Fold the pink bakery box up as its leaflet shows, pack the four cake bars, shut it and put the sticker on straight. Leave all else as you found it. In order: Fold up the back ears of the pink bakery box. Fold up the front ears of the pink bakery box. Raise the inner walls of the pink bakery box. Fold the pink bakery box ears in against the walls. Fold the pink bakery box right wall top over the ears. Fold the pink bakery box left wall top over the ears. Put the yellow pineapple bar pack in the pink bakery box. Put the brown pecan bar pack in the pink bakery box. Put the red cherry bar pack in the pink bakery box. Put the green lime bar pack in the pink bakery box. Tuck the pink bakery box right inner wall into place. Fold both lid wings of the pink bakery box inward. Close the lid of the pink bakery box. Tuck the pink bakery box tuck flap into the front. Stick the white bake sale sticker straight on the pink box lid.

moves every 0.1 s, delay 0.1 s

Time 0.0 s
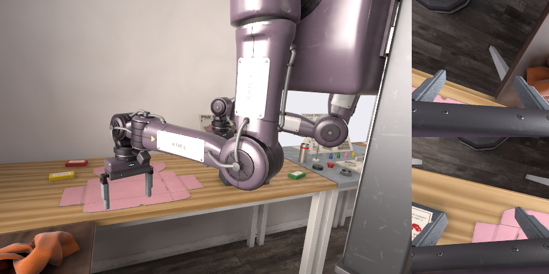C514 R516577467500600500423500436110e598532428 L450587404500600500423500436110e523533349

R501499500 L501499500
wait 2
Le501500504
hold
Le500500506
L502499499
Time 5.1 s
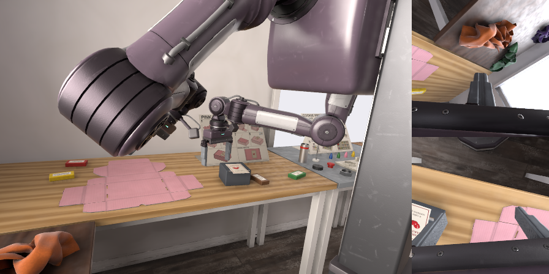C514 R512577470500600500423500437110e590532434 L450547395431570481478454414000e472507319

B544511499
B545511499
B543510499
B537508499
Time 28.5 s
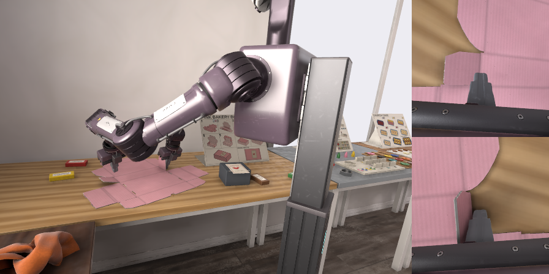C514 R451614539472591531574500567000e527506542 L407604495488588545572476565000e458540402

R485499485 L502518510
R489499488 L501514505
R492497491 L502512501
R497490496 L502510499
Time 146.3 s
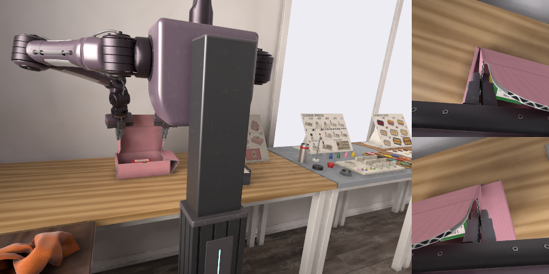C514 R451573540481586547597508523003e523481535 L403573519479586546585493551003e367489434

R511527484515494502500 L506528483512505508500
R512530484510492500500 L507531482508506506500e498518472
R500501502500500500500 L500500504500500500500
R500501503496502499500 L499500504499500500500
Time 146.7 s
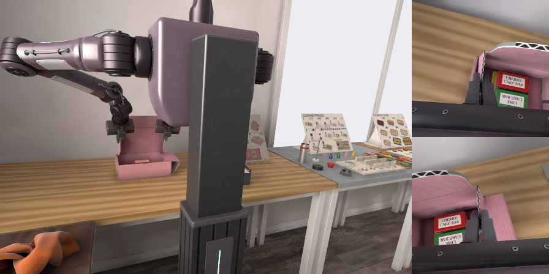C514 R452574537475572564596508528004e518484533 L404574516473577558588494548002e367491431

hold
hold
hold
R501504497500498501513 L502503498500500499513
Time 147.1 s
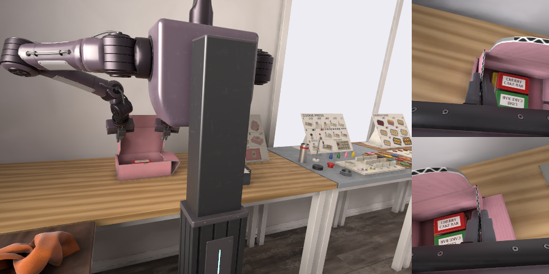C514 R452574538478574563597507525002e517484533 L403574518473577557588495548002e367491430

hold
hold
hold
R501500500
hold
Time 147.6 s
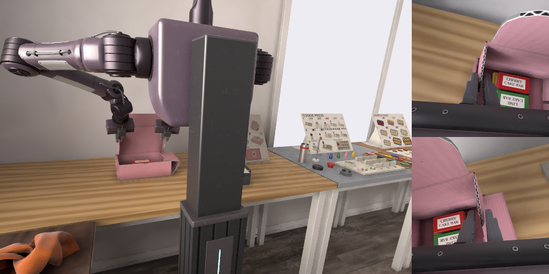C514 R452575538477575563596508526016e518484533 L403575517473578557588495548015e367491430

R501499499499499500500 L502499500500500499500
R502498500493499498500 L503498501495500497500
R502497501487499496500 L502497502489499494500
R501497502484498495500 L501496502487499493500
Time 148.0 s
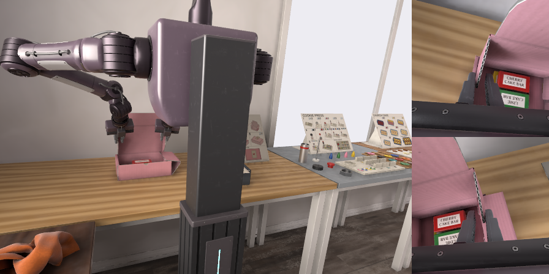C514 R452575538478579557596507527016e522483535 L403575517476582553587494548015e367490433

R501496501483498494500 L501495502486499493500
R501495501484498494500 L501495501486499493500
R500495501484498495500 L500495501486499493500
R499494505484499495500 L498494505486500494500
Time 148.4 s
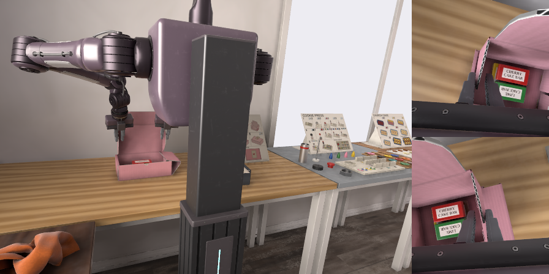C514 R452573539485593535596505528016e528481536 L403573519486593534586495551015e369487441

R498493510485498494500 L497491510486502495500
R498493512487493494500e491490497 L495491511486507495500
R500494512489488494500e488484495 L494493510487511496500e510487525
R502495509492487496500e490489496 L494495506491513497500e510483520
